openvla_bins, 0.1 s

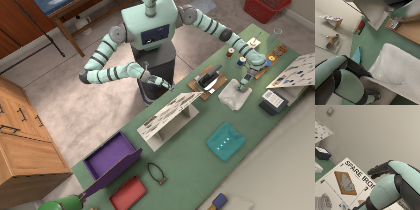R 44 -100 893, 57 42 71, 68 25 -69, 81, tips 13 -10 103, 18 89 104, 3 90 105. L 582 -116 1112, 6 62 78, 68 -60 42, 16, tips 13 -21 105, 18 -49 106, 4 -51 105. Base. Camera 1078, -5 -36 -93

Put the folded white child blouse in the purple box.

128 128 128 128 128 128 255 128 128 128 128 128 128 128 128 128 128 128 128 128 128 128 0 129 118 124 128 131 125 128 132 126 128 128 128
